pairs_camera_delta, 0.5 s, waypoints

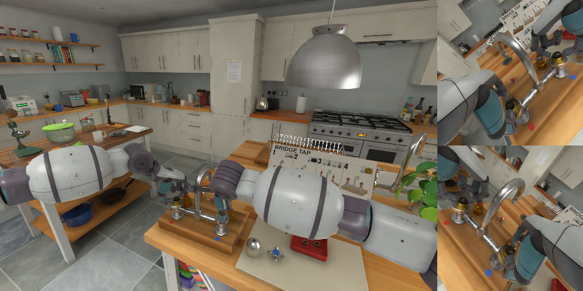R 16 251 703, 0 93 38, 10 -38 92, 14, tips 24 33 133, 26 81 134, 9 54 83. L -173 220 782, 0 93 37, -67 28 -69, 14, tips 24 -34 133, 26 -80 135, 9 -55 81. Base. Head 23 22. Camera 619, 0 -93 -38

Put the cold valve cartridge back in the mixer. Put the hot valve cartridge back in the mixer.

R: position x=+0 y=-21 z=-8 grip=+1 thumb thumb_x=+0 thumb_y=+0 thumb_z=+1 index index_x=+0 index_y=+2 index_z=+1 middle middle_x=+0 middle_y=+0 middle_z=+9 | L: position x=+0 y=-20 z=-8 rotation rx=+0.1 ry=+0.0 rz=+0.0 grip=+1 thumb thumb_x=+1 thumb_y=+0 thumb_z=+0 index index_x=+0 index_y=-2 index_z=+0 middle middle_x=+0 middle_y=+1 middle_z=+10 | base forward=+0 left=+0 turn_left=+0.0 | head pan=-0.2 tilt=+0.0
